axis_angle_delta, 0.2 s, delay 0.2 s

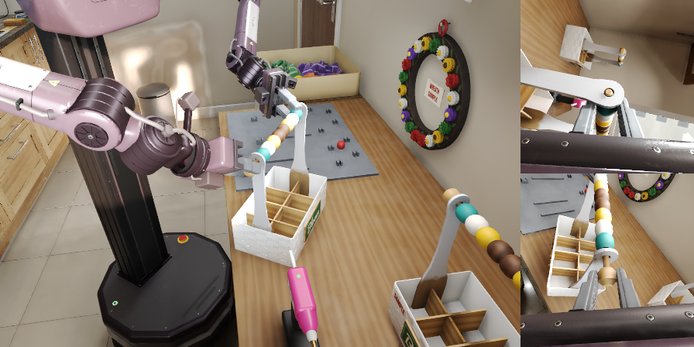R 540 -145 268, 23 77 -59, 88 9 46, 23. L 509 98 269, 86 -49 -15, 17 1 98, 27. Base. Camera 874 -604 656, -46 68 -57, 85 53 -5

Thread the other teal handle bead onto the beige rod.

right position: -0.1 1.2 0.1; rotation: 1.00 0.06 -0.06 0.2; gripper: 1.3
left position: 0.0 0.0 0.0; gripper: 2.3
base: 0.0 0.0 0.0
